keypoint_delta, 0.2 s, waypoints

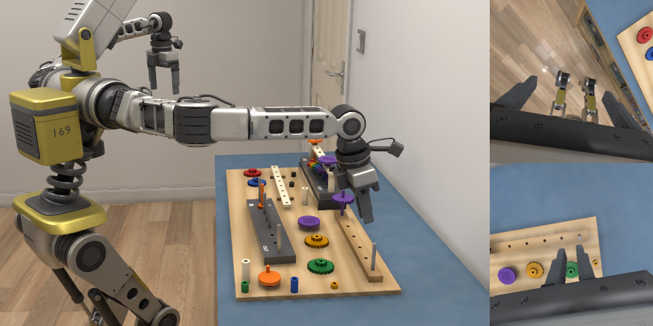R 246 459 981, 25 97 4, 12 1 -99, 18. L -267 319 1670, 0 100 0, 70 0 -71, 110. Base. Camera 610, 0 33 94, 100 1 0

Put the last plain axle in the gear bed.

R515518487503501497503500496 L500500500500500500500500500 B500500500
